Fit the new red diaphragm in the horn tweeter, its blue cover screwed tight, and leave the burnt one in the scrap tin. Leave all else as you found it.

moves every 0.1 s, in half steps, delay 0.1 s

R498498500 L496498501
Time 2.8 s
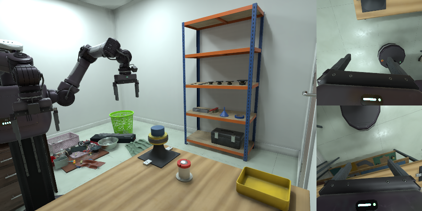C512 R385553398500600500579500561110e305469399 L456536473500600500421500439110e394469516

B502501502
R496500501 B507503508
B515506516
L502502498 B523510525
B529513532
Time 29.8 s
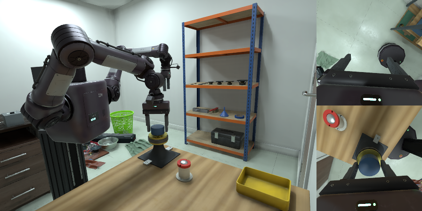C512 R496565422500600500406500533068e443480370 L513536547499600500474500404110e437469545

R496500499500602500500e501500504
R498498498502594500500
R498498498500558500500e504504501
R498500498500514500500
R496500497500460500500
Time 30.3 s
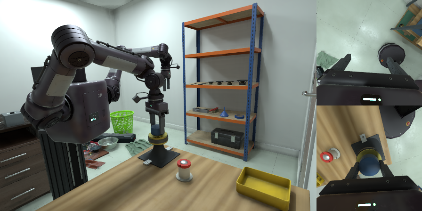C512 R496565423500600500444500583059e443481370 L513536547499600500473500404110e437469544

R496498499500418500500
R496498499500400500500
R496498499500398500500
R496498499500398498500
R496498499500398498500
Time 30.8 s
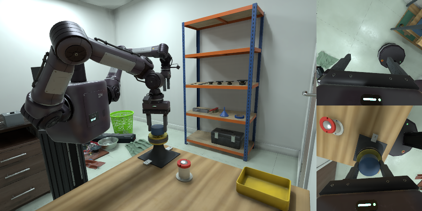C512 R496565423500600500402500518059e441478372 L513536547499600500473500404110e437469544

R496498499500398498500e484478522
R496498499500398498500
R496498499500398498500
R496498499500398498500
R496498499500398498500e482480526
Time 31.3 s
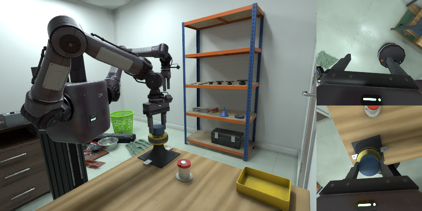C512 R496565422499600500437500423059e435472377 L513536547499600500474500404110e437469544

R496496499500398498500e487484520
R496496499500398498500e497496506
R496496499500398498500e502502498
R496496499502398498500
R496496499502398498500e502500500
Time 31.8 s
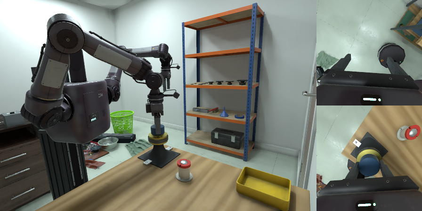C512 R496565423500600500529500404059e433469380 L513536547499600500473500404110e437469544

R496496499502398498500e507506495
R496496499502398500500e505506497
R496496499500398500500e504504499
R496494499500398500500e504502499
R496494499502398500500e502500500
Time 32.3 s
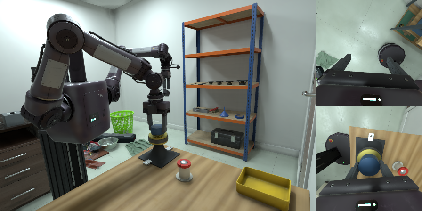C512 R496565423500600500595500469059e433470380 L513536547499600500474500404110e437469544

R496494499502398500500e502500502
R496494497500398500500e502500502
R498496498500398500500
R498500500500400500500e494492515
R498500500500406500500
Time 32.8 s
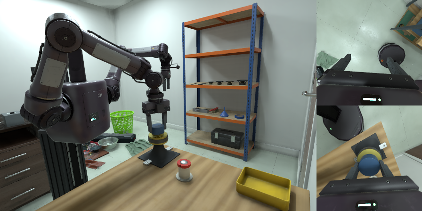C512 R496564423500600500579500561059e432468381 L513536547499600500473500404110e437469545

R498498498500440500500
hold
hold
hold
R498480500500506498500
